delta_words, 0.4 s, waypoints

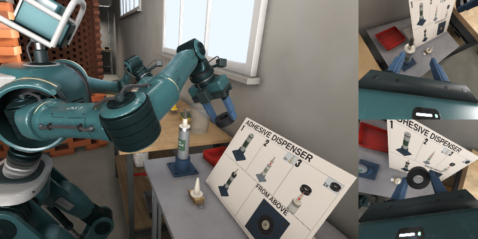R 142 216 654, 52 85 9, 69 -36 -62, 56. L -42 247 898, 67 64 -37, -42 -8 -90, 64. Base. Camera 543, 2 33 94, 100 -5 0

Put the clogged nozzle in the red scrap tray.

R right 22 up 1 near 50 tipaway 1 cw 1 tipright 6 close 11 L right 46 down 47 near 7 tipaway 6 ccw 16 tipleft 4 B500500500
